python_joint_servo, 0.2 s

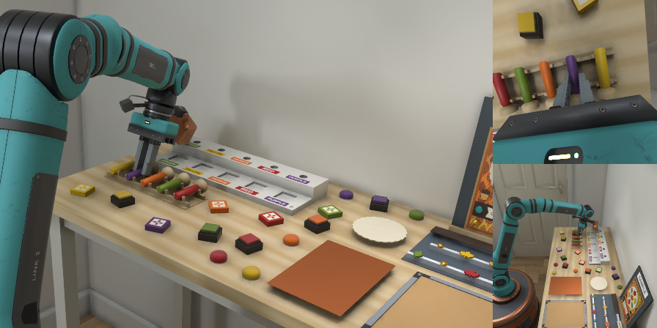R joints -21 19 91 9 90 23, 700 287 829, -37 2 -93, 5 100 0, 17. Base. Camera -275 -630 1380, 78 51 -37, 56 -83 5
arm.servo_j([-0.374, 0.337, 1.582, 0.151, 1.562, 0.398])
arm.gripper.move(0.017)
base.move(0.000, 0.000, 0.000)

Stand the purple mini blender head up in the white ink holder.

arm.servo_j([-0.374, 0.336, 1.581, 0.151, 1.565, 0.399])
arm.gripper.move(0.008)
